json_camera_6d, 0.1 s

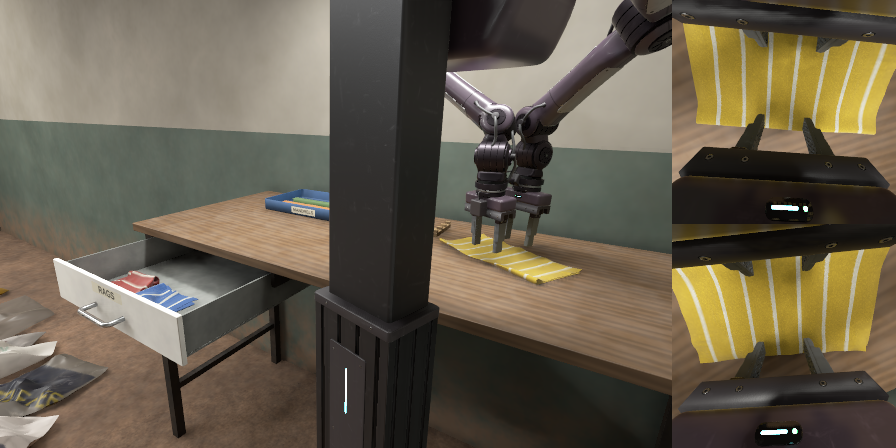R 456 34 990, -6 96 26, -44 -26 86, 55. L 362 47 946, 5 95 31, 44 26 -86, 55. Base. Camera 1202, 0 -96 -28
{"right": {"position": [0.456, 0.034, 0.990], "rotation": [-0.894, 0.066, -0.443, -0.444, -0.257, 0.858], "gripper": 0.055}, "left": {"position": [0.362, 0.047, 0.946], "rotation": [0.896, -0.174, 0.408, 0.441, 0.257, -0.860], "gripper": 0.055}, "base": [0.000, 0.000, 0.000]}

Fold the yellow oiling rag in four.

{"right": {"position": [0.455, 0.045, 0.993], "rotation": [-0.894, 0.068, -0.443, -0.445, -0.257, 0.858], "gripper": 0.055}, "left": {"position": [0.361, 0.058, 0.949], "rotation": [0.896, -0.177, 0.407, 0.441, 0.256, -0.860], "gripper": 0.055}, "base": [0.000, 0.000, 0.000]}
